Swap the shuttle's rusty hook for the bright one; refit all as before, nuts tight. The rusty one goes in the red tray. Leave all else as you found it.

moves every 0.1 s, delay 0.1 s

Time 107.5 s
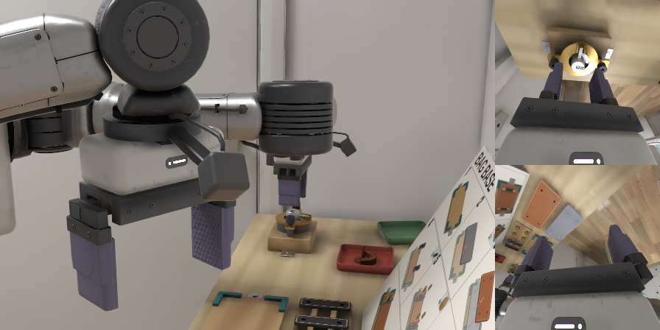C515 R483554370500600500428500431094e405527355 L518593557500600500474500403046e515540476

L482462503500495500500
L481473504500495500500
L484484503500496500500
L491493502
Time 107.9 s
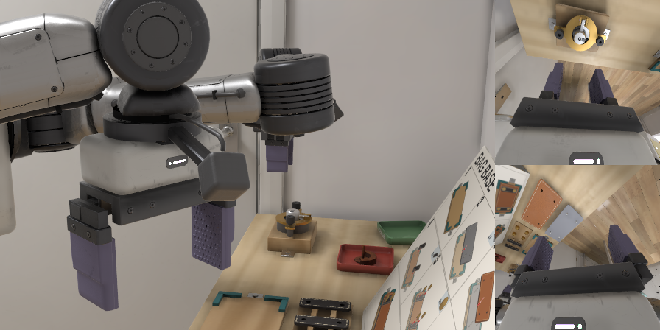C515 R483554370500600500428500431094e405527355 L511581558500600500481500402046e514534477

hold
L500500500
hold
hold
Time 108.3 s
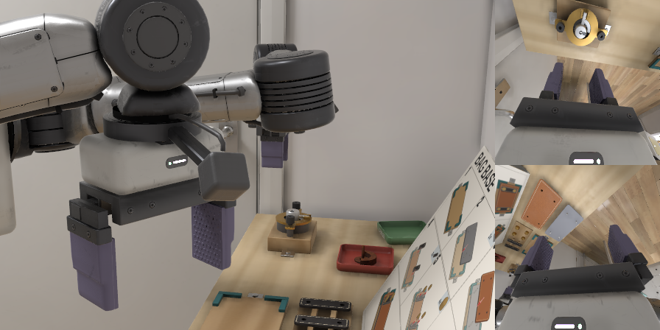C515 R483554370500600500428500431094e405527355 L511580558500600500481500402046e514534477

hold
hold
hold
hold
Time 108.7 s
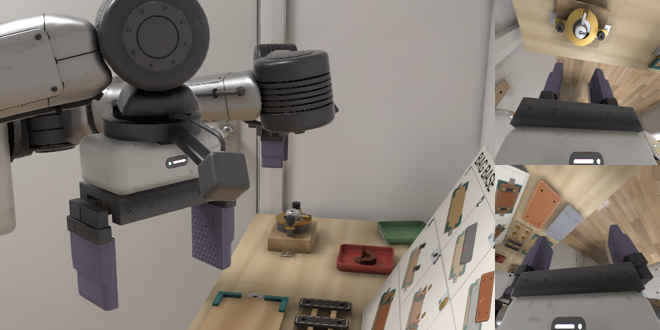C515 R483554370500600500428500431094e405527355 L511580558500600500481500402046e514534477

hold
hold
hold
hold
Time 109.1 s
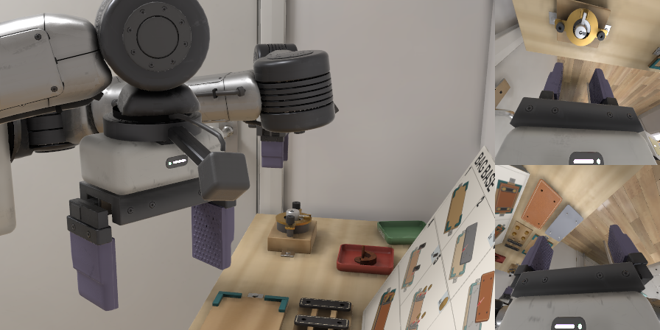C515 R483554370500600500428500431094e405527355 L511580558500600500481500402046e514534477

done
